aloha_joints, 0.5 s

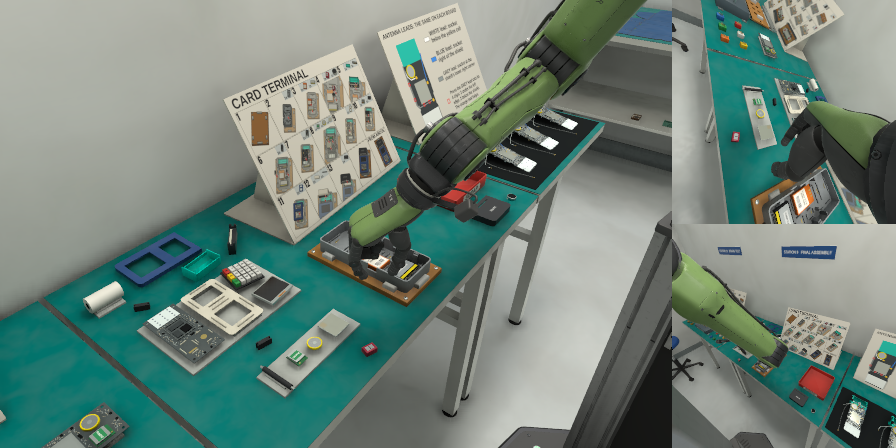R joints -22 31 110 -68 50, 336 -366 926, -13 -5 -99, 82 -57 -8, 17, tips 15 24 124, 16 69 125, 6 44 74, -10 40 66. Torso joints 914. Base. Camera 787 66 1443, -53 -63 -57, -76 65 0
[-0.386, 0.545, 1.926, -1.182, 0.866, 0.18, 0.015, 0.024, 0.124, 0.016, 0.069, 0.125, 0.006, 0.044, 0.074, -0.010, 0.040, 0.066, 0.914, 0.000, 0.000, 0.000]

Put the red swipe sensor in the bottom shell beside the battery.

[-0.328, 0.483, 2.003, -1.172, 0.511, 0.18, 0.015, 0.024, 0.124, 0.015, 0.070, 0.125, 0.006, 0.044, 0.074, -0.010, 0.040, 0.066, 0.914, 0.000, 0.000, 0.000]
